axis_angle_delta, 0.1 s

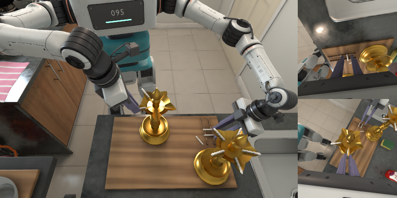R 489 -1 238, -4 32 -95, 99 12 0, 10. L 561 317 50, -9 -43 -90, 98 -21 0, 27. Base. Camera 781 -15 675, -58 12 -81, 21 98 -1

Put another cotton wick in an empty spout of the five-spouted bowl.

right position: 0.0 0.0 0.0
left position: -0.2 -0.5 -0.9; rotation: -0.21 -0.85 0.48 0.1; gripper: 1.5
base: 0.0 0.0 0.0
